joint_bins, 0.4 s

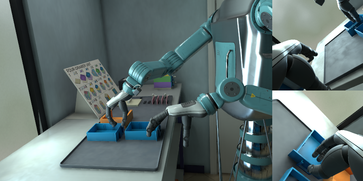R joints 60 -3 -68 69 12 -85 74, 561 36 860, 0 0 -100, 98 -19 0, 20, tips 15 29 125, 21 64 126, 4 64 125. L joints -22 20 -5 141 -7 -50 24, 388 243 883, 42 0 -91, -91 0 -42, 96, tips 15 12 123, 21 -106 124, 4 -106 125. Torso joints 317. Base. Camera 445 857 1184, 4 -97 -23, -100 -2 -9

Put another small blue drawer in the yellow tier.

136 130 105 120 142 141 144 53 128 128 128 128 128 128 128 128 128 128 128 128 129 128 127 128 255 128 128 128 128 128 128 128 128 128 127 128 128 128
